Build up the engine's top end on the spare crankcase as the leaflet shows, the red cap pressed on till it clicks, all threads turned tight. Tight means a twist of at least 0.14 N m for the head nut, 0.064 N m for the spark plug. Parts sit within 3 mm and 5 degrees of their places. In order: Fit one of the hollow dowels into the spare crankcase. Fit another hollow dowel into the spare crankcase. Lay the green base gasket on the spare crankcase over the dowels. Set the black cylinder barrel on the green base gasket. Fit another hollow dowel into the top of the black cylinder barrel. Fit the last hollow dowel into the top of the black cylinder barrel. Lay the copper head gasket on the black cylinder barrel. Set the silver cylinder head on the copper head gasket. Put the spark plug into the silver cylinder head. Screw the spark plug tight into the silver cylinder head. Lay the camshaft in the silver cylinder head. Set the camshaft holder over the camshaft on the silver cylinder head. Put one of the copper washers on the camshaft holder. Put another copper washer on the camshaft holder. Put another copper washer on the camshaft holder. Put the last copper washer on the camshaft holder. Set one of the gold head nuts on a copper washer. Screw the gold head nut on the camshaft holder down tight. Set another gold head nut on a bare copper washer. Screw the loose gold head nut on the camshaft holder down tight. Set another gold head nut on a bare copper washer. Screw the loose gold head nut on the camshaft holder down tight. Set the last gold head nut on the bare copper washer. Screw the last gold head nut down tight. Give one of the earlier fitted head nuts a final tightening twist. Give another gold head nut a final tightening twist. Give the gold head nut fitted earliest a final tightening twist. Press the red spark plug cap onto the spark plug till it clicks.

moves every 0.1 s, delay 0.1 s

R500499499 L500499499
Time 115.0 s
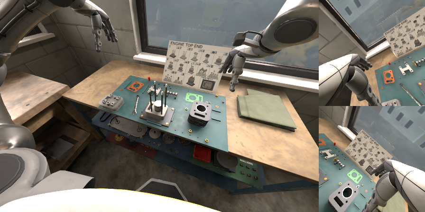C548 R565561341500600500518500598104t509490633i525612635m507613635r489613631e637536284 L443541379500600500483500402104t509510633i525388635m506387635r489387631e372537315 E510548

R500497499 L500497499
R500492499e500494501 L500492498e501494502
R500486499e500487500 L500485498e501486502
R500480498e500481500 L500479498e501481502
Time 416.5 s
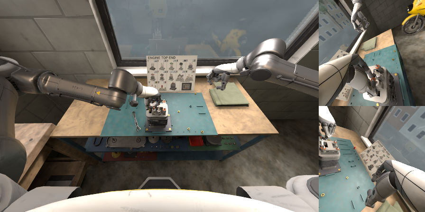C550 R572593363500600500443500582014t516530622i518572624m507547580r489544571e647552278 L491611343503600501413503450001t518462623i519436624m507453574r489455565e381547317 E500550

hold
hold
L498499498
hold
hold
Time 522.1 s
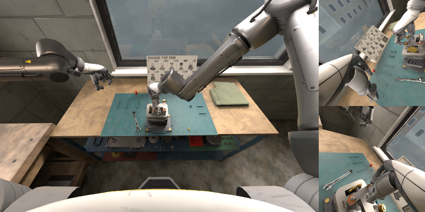C550 R491615357498600502456497590001t518538622i519562623m507547569r489545562e569506328 L427594364500600500442500419013t516470623i518428624m507453580r489456571e355524278 E500550

R500499499501460500500t500499500i500500499
R503499500500451500500t500499500i500501500
R503499501500450500500
R501499500500449500500t500499500i500502500
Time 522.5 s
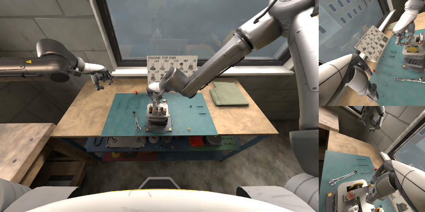C550 R491616357497600502416497555003t517535622i519564623m507547571r490544563e580510328 L428594364500600500442500419013t516470623i518428624m507453580r489456571e355524279 E500550

R500499500500449501500t500498499i500503499
R500500500499449501500t500497499
R501500500499449500500t501504500i500498501m500500509r500500508e482524512
R501499499499449500500t500502500i500499501
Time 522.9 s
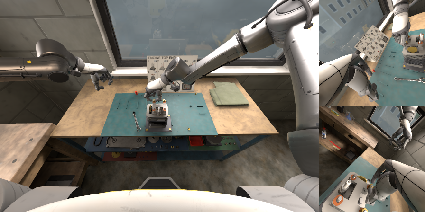C550 R491616357497600500401497484007t517533621i519566622m507547571r490544563e578518331 L427594364500600500442500419013t516470623i518428624m507453580r489456571e355524278 E500550

R502499499499471500500t500505499i500497499m500501505r500500505
R501499499499511500500t500506498i501495497m500500497r500501497
R502499498499539500500t500506498m500500496r500500497
R503498497500549500500t500505499i500496499m500500497r500500497
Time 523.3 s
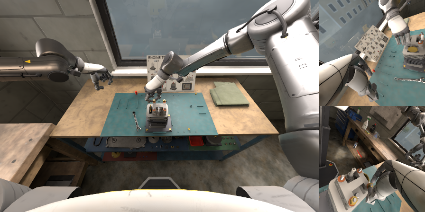C550 R491616357497600499405497468002t517537621i519563622m507547577r490544568e579518330 L428594364500600500442500419013t516470623i518428624m507453580r489456571e356524277 E500550

R502498497501551500500t500506498i500496499m500500497r500500497
R500498498501551500500t500505499m500500497
R500499499501551501500t500506499i501495499m500500497r500500497
R500499498501550500500t500506499m500500497r500501497
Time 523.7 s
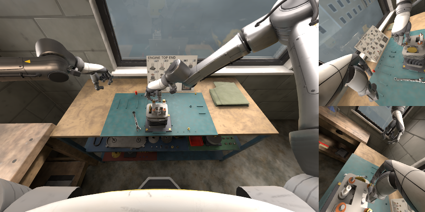C550 R491615358497600501408497540001t518537621i519563622m507547573r490544564e580510328 L427593364500600500442500419013t516470623i518428624m507453580r489456571e355524278 E500550

R501499498501550500500t500507498m500500497
R500499498501551499500t500508497m500500497r500501498e457486502
R500499498t500504499i500498499m500500499r499500500
R500499499502491499500t500499500i500500499m500500502r500499501
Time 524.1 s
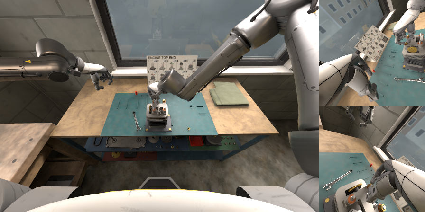C550 R492616357498600502458497591001t518538622i519563623m507547569r489545562e569505328 L427594364500600500442500419013t516470623i518428624m507453580r489456571e356524278 E500550

R500499500501462500500i500500499e528509499
R503499500501452500500t500499500i500501500
R503500500500452500500
R501499500500452500500t500499500i500502501
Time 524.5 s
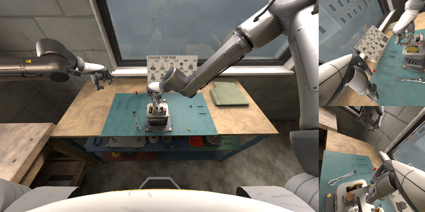C550 R491615357497600503418496557003t517535622i519564622m507547571r490544563e579509328 L428593364500600500442500419013t516470623i518428624m507453580r489456571e355524278 E500550

R500499500499451500500t500497500i500503500
R500499500499451501500
R501499500499462501500t500499500m500500502r500500502
R503500499499481501500i499502501m500500505r500500505
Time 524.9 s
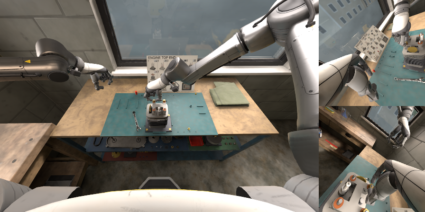C550 R491615357497600500400497492007t517533622i519567623m507547572r490544563e580516330 L427594364500600500442500419013t516470623i518428624m507453580r489456571e355524278 E500550

R502499498m500500506r500499506
R501499498500499500500m500500506r500500506
Ri500501500m500500502
R500499499500493500500t500503500i500497500m500501503r500500503
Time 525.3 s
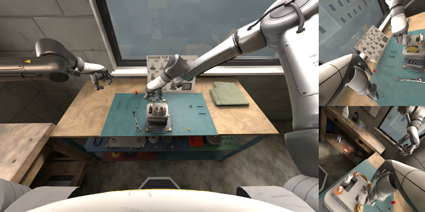C550 R491615357496600499402496482008t517533622i518568624m507546578r490543570e579517330 L427593364500600500442500419013t516470623i518428624m507453580r489456571e355524278 E500550

R501499499500482500500t501505500i501495500
R501499499500473500500
R500499499500470500500t500501499i500499499
R500499499500488500500t500503499i500497498m500500498r500500498
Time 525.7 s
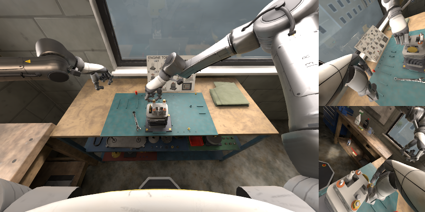C550 R491615357496600499411496455003t517536622i519565624m507547580r490543572e574520333 L427593364500600500442500419013t516470623i518428624m507453580r489456571e355524278 E500550

R500500499500519499500t501506498i501494497m500500496r500500497
R502499498500542499500t500506498i501495498r500500497
R503498497500550500500t500505499i500498499m500500497r500500497
R502498496500551501500t500506498i500498499m500500497r500500497
